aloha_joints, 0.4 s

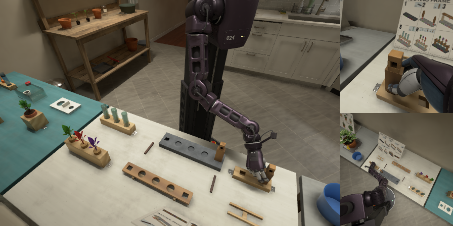R joints 21 9 -45 65 -25 -47 119, 555 -50 67, 42 40 -82, 69 -72 0, 17, tips 13 25 104, 20 55 105, 6 55 105, -8 34 55, -18 32 50. Torso joints 866. Base. Camera 774 -529 724, -71 24 -66, 33 95 0
[0.370, 0.161, -0.786, 1.135, -0.444, -0.812, 2.075, 0.21, 0.013, 0.025, 0.104, 0.020, 0.055, 0.105, 0.006, 0.055, 0.105, -0.008, 0.034, 0.055, -0.018, 0.032, 0.050, 0.866, 0.000, 0.000, 0.000]

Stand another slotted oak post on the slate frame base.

[0.368, 0.172, -0.782, 1.181, -0.421, -0.842, 2.048, 0.02, 0.014, 0.037, 0.101, 0.019, 0.049, 0.103, 0.005, 0.049, 0.103, -0.008, 0.034, 0.051, -0.017, 0.032, 0.047, 0.866, 0.000, 0.000, 0.000]
